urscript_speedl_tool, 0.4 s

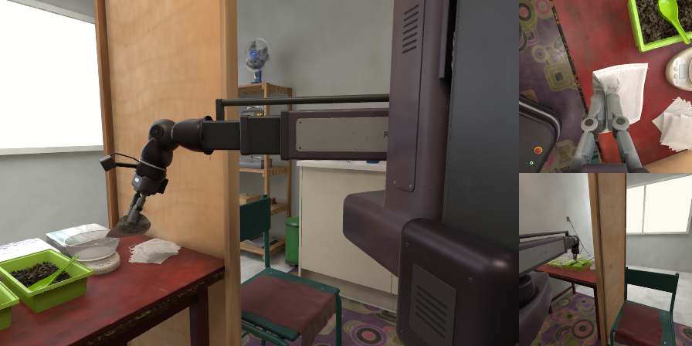R -283 181 665, -38 91 -14, -65 -16 74, 2. Camera 375, 0 12 99, 100 1 0

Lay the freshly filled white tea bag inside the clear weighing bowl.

speedl(in_tool([0.006, 0.097, 0.020, -0.08, -0.07, 0.20]), a=5)
rq_move(255)
